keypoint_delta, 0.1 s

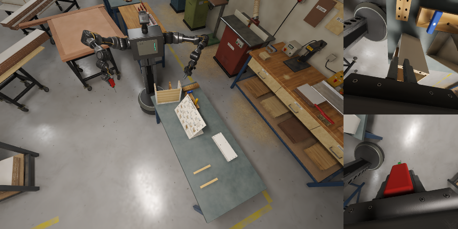R -536 1068 913, 0 100 0, -48 0 -88, 42. L 195 1274 1190, -33 94 -11, 32 0 -95, 14. Base. Camera 1575, 3 88 48, 100 -4 0

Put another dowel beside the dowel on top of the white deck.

R500499500495500492505500509 L554523521495500508503500510 B500500500
